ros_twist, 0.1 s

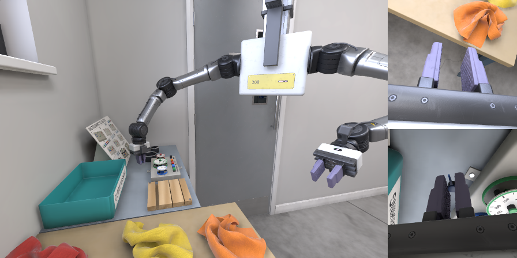R 408 -576 915, 0 0 -100, -97 24 0, 11. L 481 205 1054, 75 -43 -50, -50 -87 0, 29. Base. Camera 1034 122 1292, -84 -49 -22, -50 87 -1

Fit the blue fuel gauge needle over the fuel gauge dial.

right_twist: {linear: {x: -0.006, y: 0.109, z: 0.032}, angular: {x: -0.06, y: -0.01, z: 1.75}}
right_gripper: {position: 0.000}
left_twist: {linear: {x: 0.000, y: 0.000, z: 0.000}, angular: {x: 0.00, y: 0.00, z: 0.00}}
left_gripper: {position: 0.029}
cmd_vel: {linear: {x: 0.000, y: 0.000}, angular: {z: 0.00}}
